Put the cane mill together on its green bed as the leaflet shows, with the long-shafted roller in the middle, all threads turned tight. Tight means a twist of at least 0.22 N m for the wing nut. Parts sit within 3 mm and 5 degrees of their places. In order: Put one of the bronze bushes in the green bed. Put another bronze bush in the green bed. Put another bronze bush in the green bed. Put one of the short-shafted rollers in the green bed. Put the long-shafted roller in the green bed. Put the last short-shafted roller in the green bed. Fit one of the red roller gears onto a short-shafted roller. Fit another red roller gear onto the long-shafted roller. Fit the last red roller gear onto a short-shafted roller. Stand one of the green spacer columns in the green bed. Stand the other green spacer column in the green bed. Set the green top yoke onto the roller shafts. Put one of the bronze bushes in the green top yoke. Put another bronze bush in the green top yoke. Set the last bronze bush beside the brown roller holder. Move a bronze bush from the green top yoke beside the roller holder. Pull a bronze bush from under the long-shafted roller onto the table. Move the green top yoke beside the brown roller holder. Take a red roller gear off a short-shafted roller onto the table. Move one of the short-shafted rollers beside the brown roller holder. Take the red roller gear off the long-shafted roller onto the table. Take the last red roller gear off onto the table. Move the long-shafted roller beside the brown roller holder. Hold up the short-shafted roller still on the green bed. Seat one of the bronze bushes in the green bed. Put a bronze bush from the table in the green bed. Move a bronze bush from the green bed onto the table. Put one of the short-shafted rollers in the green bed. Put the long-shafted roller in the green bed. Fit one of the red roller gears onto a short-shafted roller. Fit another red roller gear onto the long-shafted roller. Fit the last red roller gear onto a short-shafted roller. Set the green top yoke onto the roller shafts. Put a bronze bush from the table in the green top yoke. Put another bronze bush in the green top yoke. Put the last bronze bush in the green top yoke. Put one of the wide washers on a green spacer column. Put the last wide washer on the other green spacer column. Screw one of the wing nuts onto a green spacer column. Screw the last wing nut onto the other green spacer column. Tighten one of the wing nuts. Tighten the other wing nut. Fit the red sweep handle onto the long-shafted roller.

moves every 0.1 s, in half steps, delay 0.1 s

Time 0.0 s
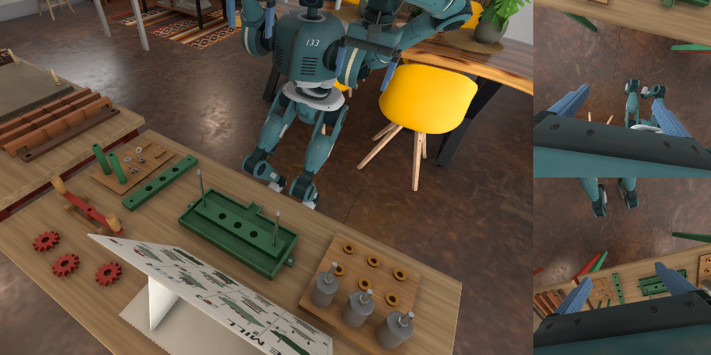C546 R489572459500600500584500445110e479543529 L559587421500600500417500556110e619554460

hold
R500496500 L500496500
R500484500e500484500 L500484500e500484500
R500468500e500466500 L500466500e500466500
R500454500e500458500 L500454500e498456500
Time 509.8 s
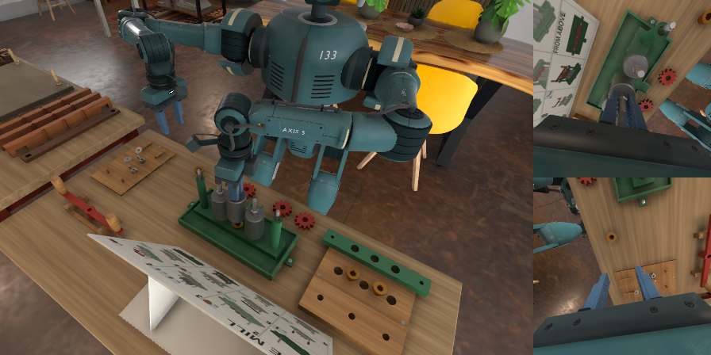C546 R436625418500600499447499415046e401582484 L484630361499600499529501596016e560577356

hold
hold
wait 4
L502494500
L502498500
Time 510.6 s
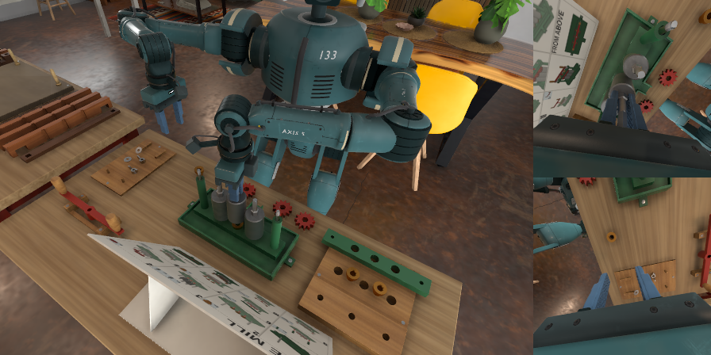C546 R436625418500600499447499415046e401582484 L484631362499600499529501596016e560578356

L502502500
L502504502502500500500
L500502502502494500500
L500500502500482500500
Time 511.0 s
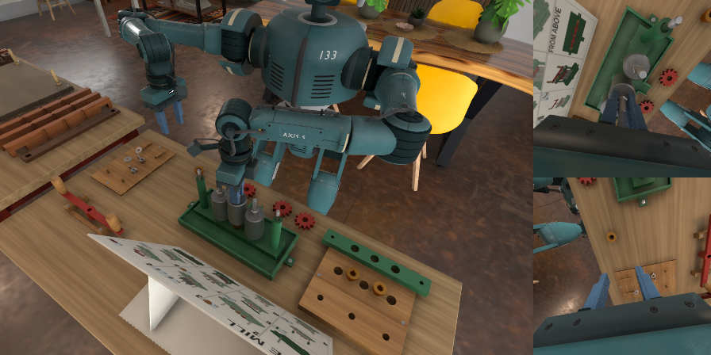C546 R436625418500600499447499415046e401582484 L484633362499600500529500596016e560579356

L500500500498472500500
L500500500500468500500
L500500502500474500500
L500500502
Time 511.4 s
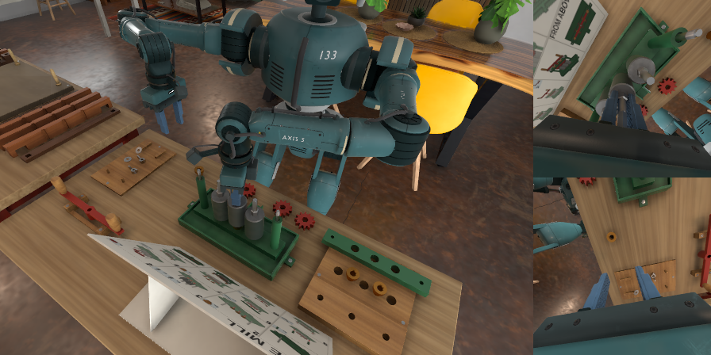C546 R436625418500600499447499415046e401582484 L484634361500600499509501600016e560580356

L500502502500496500500
L500504500
L502504502e500498500
L502504502e500498500
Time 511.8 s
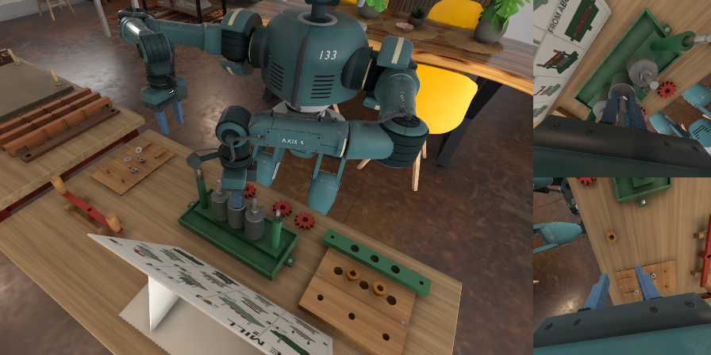C546 R436625418500600499447499415046e401582484 L484637362500600499505501600016e560581356

L500502502e500500500
L500502500e498502500
L500498500e500500500
hold
hold
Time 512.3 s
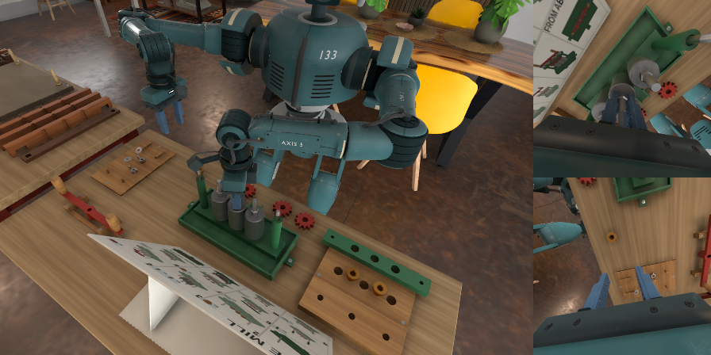C546 R436625418500600499447499415046e401582484 L484638362500600499506501600016e560581356

L500494500
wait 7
L500500500500500500511
hold
hold
hold
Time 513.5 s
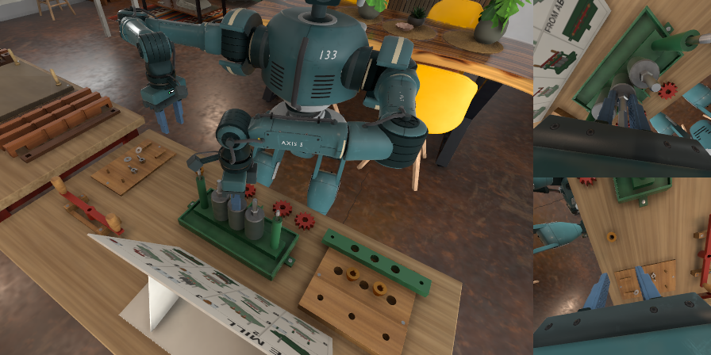C546 R436624419500600499447499415046e401582484 L484638362500600499506501600027e560581356

L502498502
L502490502
L500476500
L500454500
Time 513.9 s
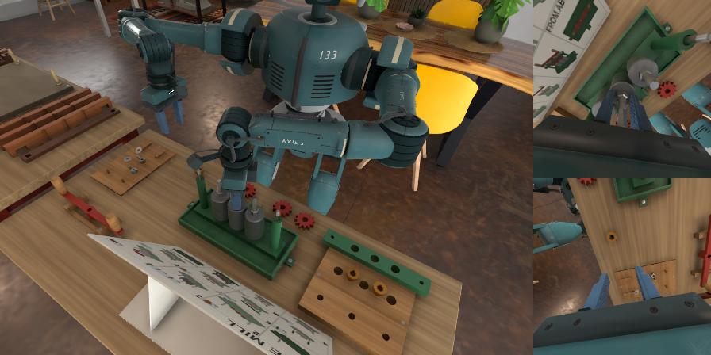C546 R436625418500600499447499415046e401582484 L484636362500600499506501600027e560581356

L500436500
L500428500
L500434500500500500540
L506450500500500500540
